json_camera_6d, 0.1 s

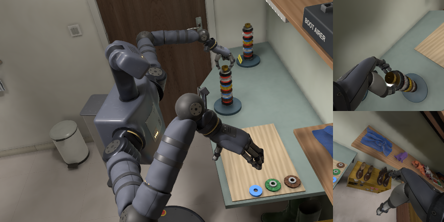R 196 132 869, 18 76 62, 96 0 -28, 96, tips 15 -12 123, 21 106 124, 4 106 125, -13 107 122, -28 104 102. L 329 -250 1758, 17 76 62, -98 7 19, 46, tips 15 -16 124, 24 -77 125, 6 -77 125, -10 -40 66, -21 -39 59. Camera 1256, -18 -76 -62
{"right": {"position": [0.196, 0.132, 0.869], "rotation": [0.213, -0.646, 0.733, 0.961, 0.004, -0.276], "gripper": 0.096, "thumb": [0.015, -0.012, 0.123], "index": [0.021, 0.106, 0.124], "middle": [0.004, 0.106, 0.125], "ring": [-0.013, 0.107, 0.122], "little": [-0.028, 0.104, 0.102]}, "left": {"position": [0.329, -0.250, 1.758], "rotation": [-0.100, 0.642, -0.760, -0.980, 0.069, 0.188], "gripper": 0.046, "thumb": [0.015, -0.016, 0.124], "index": [0.024, -0.077, 0.125], "middle": [0.006, -0.077, 0.125], "ring": [-0.010, -0.040, 0.066], "little": [-0.021, -0.039, 0.059]}}

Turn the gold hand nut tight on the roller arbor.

{"right": {"position": [0.197, 0.131, 0.869], "rotation": [0.213, -0.647, 0.732, 0.961, 0.004, -0.276], "gripper": 0.096, "thumb": [0.015, -0.012, 0.123], "index": [0.021, 0.106, 0.124], "middle": [0.004, 0.106, 0.125], "ring": [-0.013, 0.107, 0.122], "little": [-0.028, 0.104, 0.102]}, "left": {"position": [0.330, -0.250, 1.757], "rotation": [0.190, 0.593, -0.783, -0.966, 0.254, -0.043], "gripper": 0.045, "thumb": [0.015, -0.016, 0.124], "index": [0.024, -0.077, 0.125], "middle": [0.006, -0.077, 0.125], "ring": [-0.010, -0.040, 0.065], "little": [-0.021, -0.039, 0.059]}}
